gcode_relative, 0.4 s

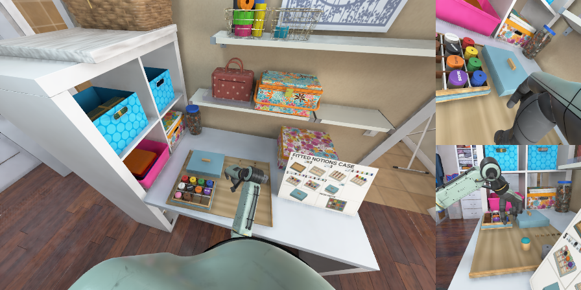R 514 217 101, 0 1 -100, 47 88 1, 32, tips 20 21 149, 20 92 150, 8 52 89, -13 49 80. Base. Head 33 46. Camera 98 44 878, 59 37 -72, 54 -84 0

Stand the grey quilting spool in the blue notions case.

G91 G1 X68.6 Y-64.2 Z0.8 A0.1 B-0.1 C1.5 S32.6
